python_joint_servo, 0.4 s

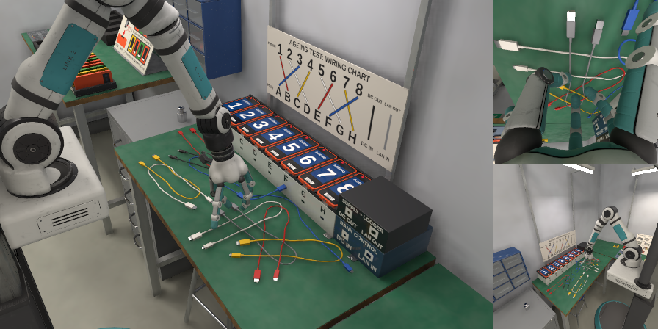R joints 2 31 126 -36 17 71, 504 -55 82, 14 -18 -97, 76 -61 22, 31, tips 0 -24 147, 113 -37 129, 14 19 147, -14 19 147, -113 -36 129. Torso joints 737. Base. Camera 53 -894 861, 41 71 -57, 86 -50 -1
arm.servo_j([0.029, 0.546, 2.201, -0.620, 0.301, 1.239])
arm.gripper.move(0.031)
arm.move_thumb(0.000, -0.024, 0.147)
arm.move_index(0.113, -0.037, 0.129)
arm.move_middle(0.014, 0.019, 0.147)
arm.move_ring(-0.014, 0.019, 0.147)
arm.move_little(-0.113, -0.036, 0.129)
torso.move(0.737)
base.move(0.000, 0.000, 0.000)

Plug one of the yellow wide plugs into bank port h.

arm.servo_j([0.155, 0.568, 2.184, -0.336, 0.319, 1.389])
arm.move_little(-0.112, -0.036, 0.129)
